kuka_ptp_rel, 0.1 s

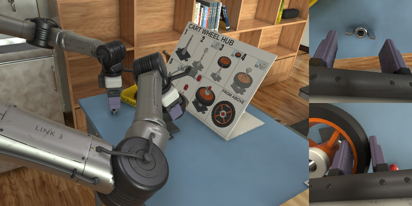R joints 56 28 -63 98 -143 87 58, 599 -118 107, 47 0 -88, 0 -100 0, 31. L joints 61 29 -76 99 -115 93 48, 499 100 57, 0 0 -100, -32 -95 0, 72. Torso joints 382. Base. Camera 187 -688 556, 45 73 -52, 86 -50 4

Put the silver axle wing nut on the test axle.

R: GRIP(0.0)
